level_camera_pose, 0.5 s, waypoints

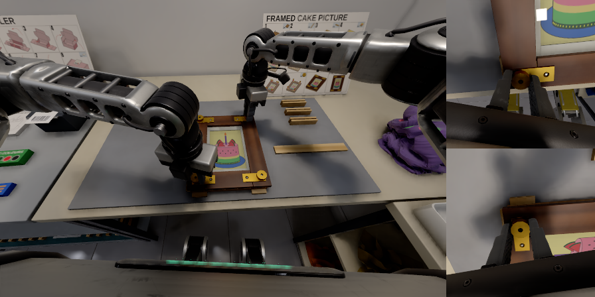R 87 345 407, 0 100 -1, 21 -1 -98, 25. L -70 344 168, 0 100 0, 96 0 -27, 25. Base. Head 2 53. Camera 408, 0 80 60, 100 0 0
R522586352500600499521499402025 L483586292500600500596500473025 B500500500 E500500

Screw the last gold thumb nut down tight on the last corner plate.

R522586352500600499421500439000 L483586292500600500537500407040
